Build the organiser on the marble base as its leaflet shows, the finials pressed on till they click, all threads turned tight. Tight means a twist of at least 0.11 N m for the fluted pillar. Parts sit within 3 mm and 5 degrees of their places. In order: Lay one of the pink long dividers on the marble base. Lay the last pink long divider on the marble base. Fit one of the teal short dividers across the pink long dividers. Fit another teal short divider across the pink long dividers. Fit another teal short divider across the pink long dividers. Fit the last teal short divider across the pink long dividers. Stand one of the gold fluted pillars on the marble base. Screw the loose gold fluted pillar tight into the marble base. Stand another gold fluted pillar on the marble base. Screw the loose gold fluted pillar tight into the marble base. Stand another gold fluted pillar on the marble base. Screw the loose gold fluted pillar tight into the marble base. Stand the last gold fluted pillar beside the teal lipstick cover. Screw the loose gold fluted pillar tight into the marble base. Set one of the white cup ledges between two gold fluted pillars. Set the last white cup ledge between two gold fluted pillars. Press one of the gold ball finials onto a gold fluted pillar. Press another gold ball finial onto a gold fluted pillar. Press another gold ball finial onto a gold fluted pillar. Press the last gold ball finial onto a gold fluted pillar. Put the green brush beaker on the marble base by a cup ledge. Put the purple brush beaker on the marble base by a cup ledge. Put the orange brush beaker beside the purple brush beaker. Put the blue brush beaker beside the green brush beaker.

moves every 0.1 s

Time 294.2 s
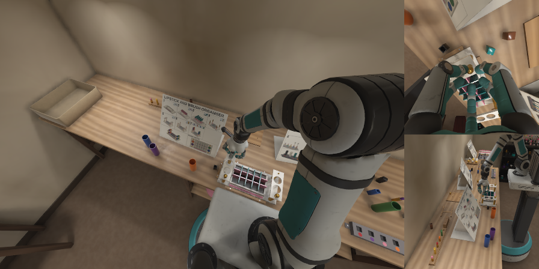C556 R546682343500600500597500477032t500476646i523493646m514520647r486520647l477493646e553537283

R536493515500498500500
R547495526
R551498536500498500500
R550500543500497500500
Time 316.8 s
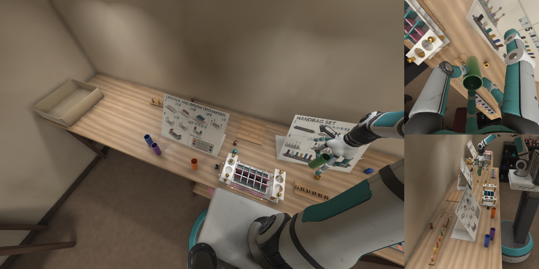C556 R644659325499600500593501463035t500477646i592470644m516522646r484522646l410471645e584536269

B473532500
B469537500
B466540500
B466540500
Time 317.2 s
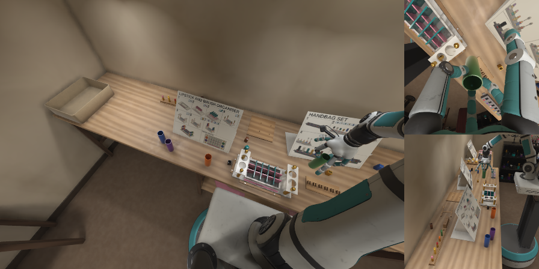C556 R645658325500600500593500463035t500477646i592470644m516522646r484522646l410471645e586536270

B468537500
B473532500
B478526501
B485518501
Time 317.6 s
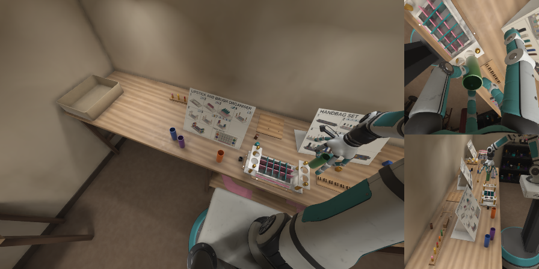C556 R645658325500600500593500463035t500477646i592470644m516522646r484522646l410471645e586536270

B493508500
hold
hold
hold
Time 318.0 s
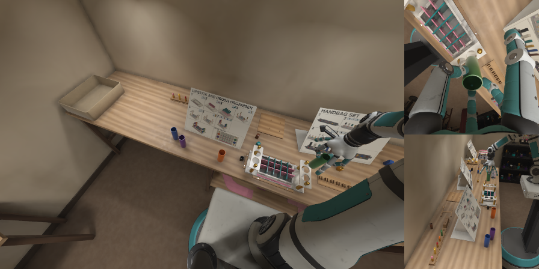C556 R645658325500600500593500463035t500477646i592470644m516522646r484522646l410471645e583536269

hold
hold
hold
hold
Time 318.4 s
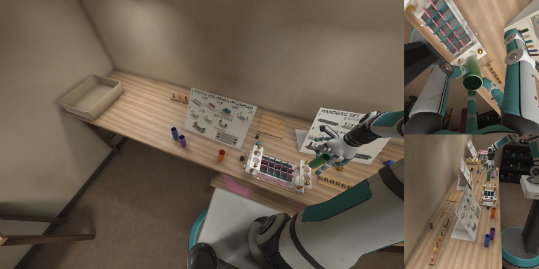C556 R645658325500600500593500463035t500477646i592470644m516522646r484522646l410471645e583536269

R500505498
R500510497t500512494m493488494r509490494l501500500
R500510497
R499507498
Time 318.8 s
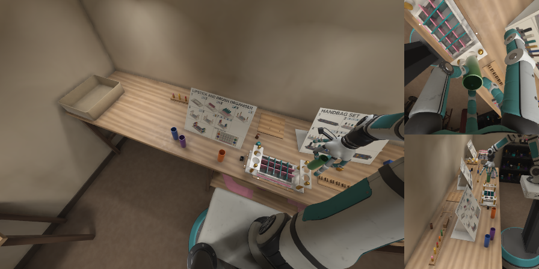C556 R645662325500600500593500463035t500477646i592470644m517522646r485522646l411471645e585537270

R499504499
hold
Rm491489494r507490495
hold
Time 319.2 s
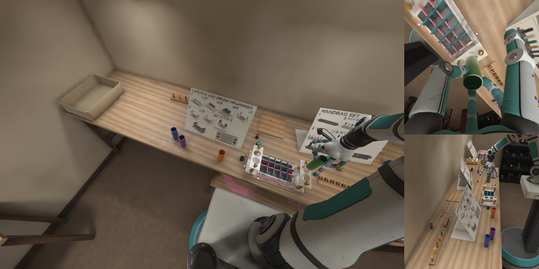C556 R645663325500600500593500463035t500477646i592470644m516522646r485522646l411471645e585537271

hold
hold
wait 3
R500503498501500499500
R499508499
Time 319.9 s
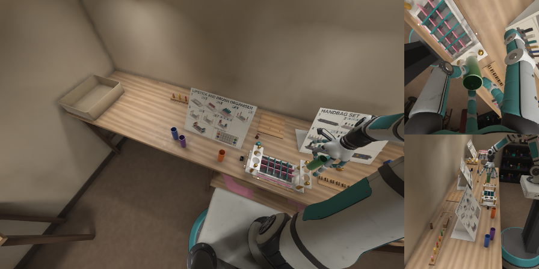C556 R645663325500600500593500463035t500477646i592470644m516522646r485522646l411471645e585537271

R499514499
R500518499
R500520499
R500519499
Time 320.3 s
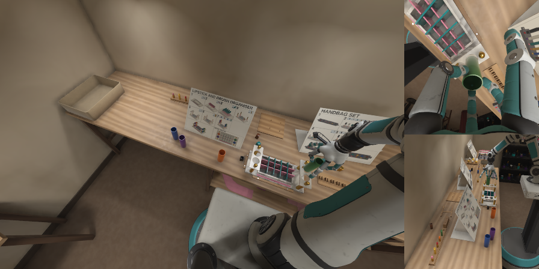C556 R645671325501600501593500463035t500477646i592470644m516522646r485522646l411471645e588540274

R499519499
R499519499
R499519499
R500519499
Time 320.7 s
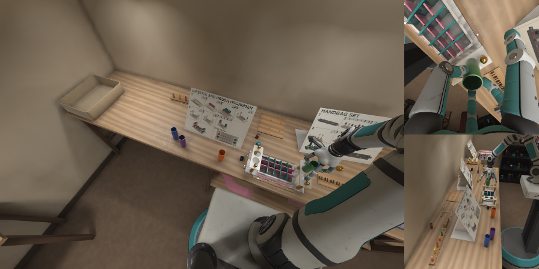C556 R644680325501600501593500463035t500477646i592470644m516522646r485522646l411471645e592543277

R500519499
R500519499
R500519499
R500517499
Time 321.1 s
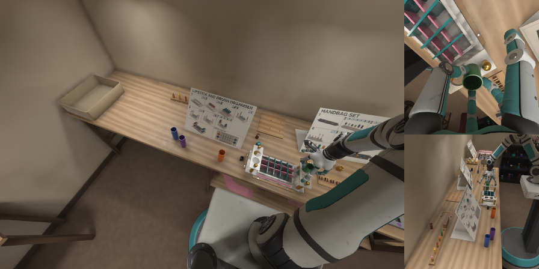C556 R645688325500600501593500463035t500477646i592470644m516522646r485522646l411471645e596547281

R500510499
hold
R499499499
hold
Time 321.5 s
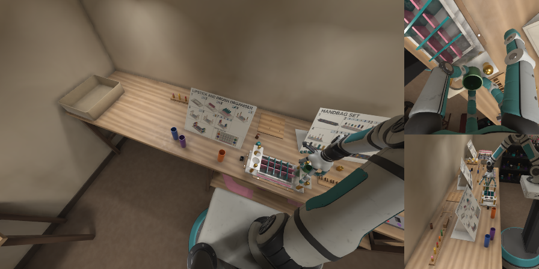C556 R645691325501600501593500463035t500477646i592470644m516522646r485522646l411471645e598548282

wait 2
Rt500506498m495494497r503495498
R500499499t500499500m500499500r500499500
Rm500501500r500501500
R500499499m501501500r500501500
Rt500500499r500501500
Rt500499500i501500499m501501500r499501500l498500499
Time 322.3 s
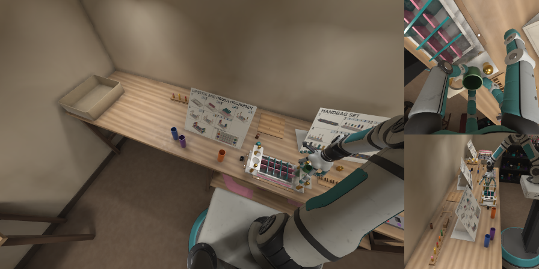C556 R645691325501600501593500463039t500475646i592470644m517524647r484523647l411471645e598548282

Rt500494500i504499498m503504500r497504500l496499498
Rt500490500i512496492m505507500r495507500l486496493
Rt500490500i513496492r495507500l486495492
R500497499i512496491r497504500l487496491
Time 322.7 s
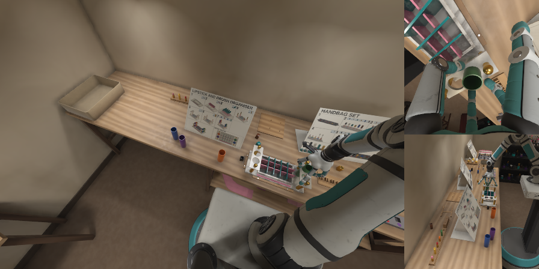C556 R645691325501600501593500463056t500465647i604466637m522530647r479530647l398467638e598548282

R500488499500499500500i510497492m500501500r499501500l489496491
R499479499i504499496l491497493
R499477499
R499479499i504499496
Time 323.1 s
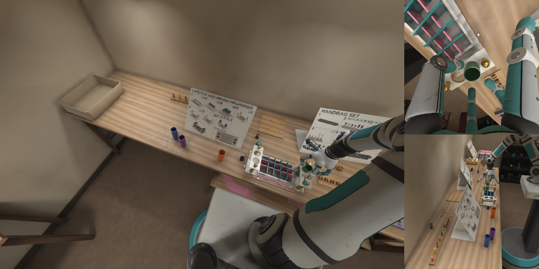C556 R645683325501600501593500464058t500463647i607465635m522530647r479530647l388463630e594545279

R500487499i502499498
Ri503499497
hold
Rl500500499
